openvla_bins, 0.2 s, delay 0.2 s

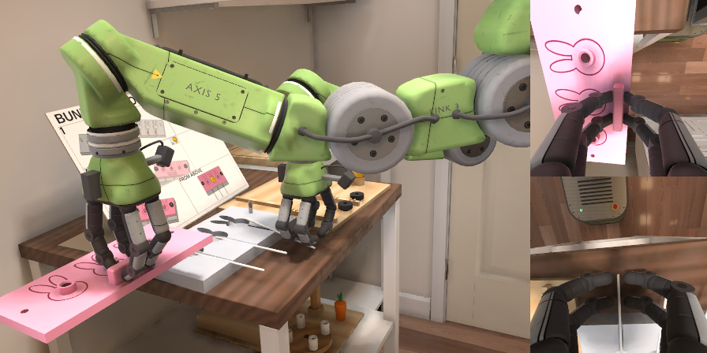R 77 112 900, 7 95 30, -56 28 -78, 12, tips 18 -14 130, 18 14 131, -18 14 130, -18 -14 131. L -171 111 651, 4 95 32, 83 15 -54, 7, tips 18 11 145, 18 -12 146, -18 -12 146, -18 11 146. Base. Camera 396, -7 -95 -30

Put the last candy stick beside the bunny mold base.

127 106 125 128 121 127 26 128 128 128 128 128 128 128 128 128 128 128 128 144 116 160 128 127 130 0 128 128 128 128 128 128 128 128 128 128 128 128 128 128 128
